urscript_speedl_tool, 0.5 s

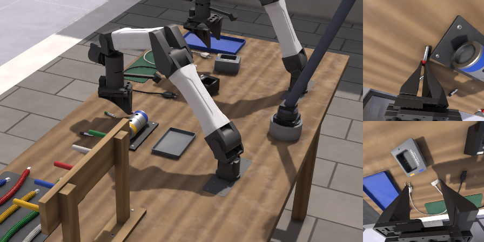R 142 869 2073, 5 100 1, -47 3 -88, 75. L -142 961 1699, 0 100 -1, -9 -1 -100, 9. Camera 984, 1 51 86, 100 -3 0

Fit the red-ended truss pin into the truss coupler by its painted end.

speedl(in_tool([0.000, 0.000, 0.000, 0.00, 0.00, 0.00]), a=5) # right
rq_move(0) # right
speedl(in_tool([0.119, -0.022, -0.022, 0.02, -0.03, -0.55]), a=5) # left
rq_move(255) # left
